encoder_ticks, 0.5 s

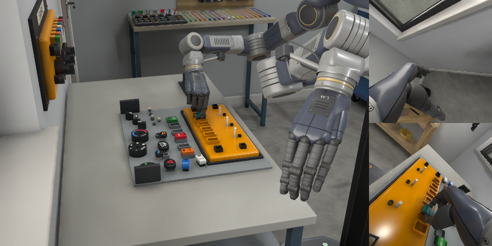R joints 60 57 -75 83 91 -85 -74, 464 -218 61, 5 3 -100, 0 100 3, 6, tips 15 34 124, 15 64 125, 6 45 63, -10 43 56, -22 41 51. L joints -1 83 58 91 -58 -93 -35, 472 505 283, 0 0 -100, -73 -68 0, 96, tips 15 12 123, 21 -106 124, 4 -106 125, -13 -107 122, -28 -104 102. Torso joints 608. Base. Camera 785 1051 673, -18 -88 -45, -98 21 -1
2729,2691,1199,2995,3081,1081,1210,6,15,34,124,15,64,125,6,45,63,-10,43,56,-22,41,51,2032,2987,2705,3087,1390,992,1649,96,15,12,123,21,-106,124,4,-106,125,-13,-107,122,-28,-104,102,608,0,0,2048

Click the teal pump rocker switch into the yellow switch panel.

2728,2684,1195,2989,3075,1085,1203,0,17,54,117,18,44,118,6,44,63,-10,43,56,-21,41,51,2032,2987,2705,3086,1390,992,1649,96,15,12,123,21,-106,124,4,-106,125,-13,-107,122,-28,-104,102,608,0,0,2048
